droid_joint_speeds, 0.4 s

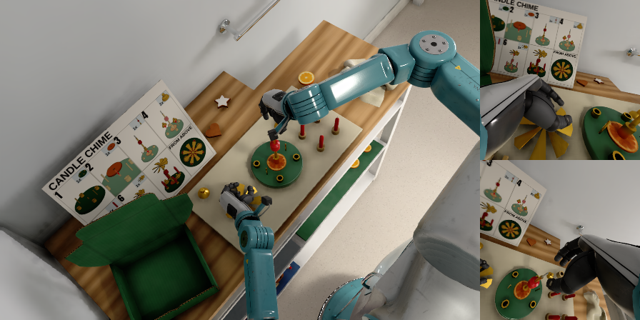R joints 92 20 -86 94 50 -90 90, 555 -61 1097, 4 5 -100, 96 -27 2, 39, tips 15 20 124, 24 73 125, 6 74 125. L joints 26 24 -44 93 1 -38 102, 561 79 907, 36 -70 -61, -89 -46 1, 14, tips 15 -26 124, 15 -67 125, 6 -44 74. Torso joints 381. Base. Camera 117 328 2027, 40 -24 -88, -69 -72 -12

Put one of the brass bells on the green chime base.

[-0.25, 0.46, 0.03, 0.56, -0.42, 0.17, 0.73, 0.60, 0.000, 0.000, 0.000, 0.000, 0.000, 0.000, 0.000, 0.000, 0.000, -0.22, -0.41, 0.31, -0.02, -0.81, -0.45, 0.44, 0.85, 0.000, 0.000, 0.000, 0.000, 0.000, 0.000, 0.000, 0.000, 0.000, 0.001, 0.000, 0.000, 0.000]
